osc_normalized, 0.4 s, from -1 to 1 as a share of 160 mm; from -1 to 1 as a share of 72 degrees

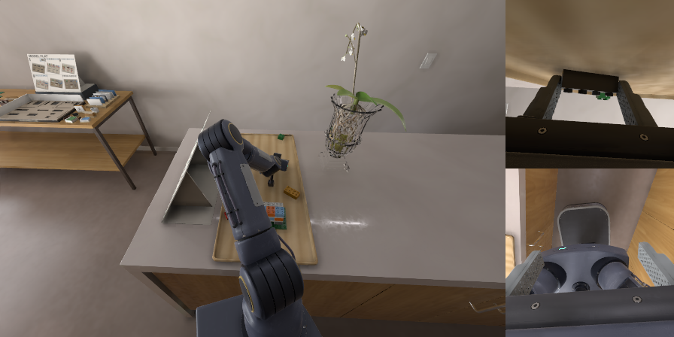R 368 -77 445, 0 0 -100, 0 -100 0, 110. L 295 755 25, 47 67 -57, -82 57 0, 64. Base. Head 76 44. Camera -9 81 679, 17 70 -70, 97 -24 0

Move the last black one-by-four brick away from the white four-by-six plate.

[-0.001, -0.001, 0.000, 0.000, 0.000, 0.000, -1.00, 0.020, 0.060, 0.177, 0.000, 0.003, -0.003, -0.44, 0.000, 0.000, 0.000, 0.000, 0.000]
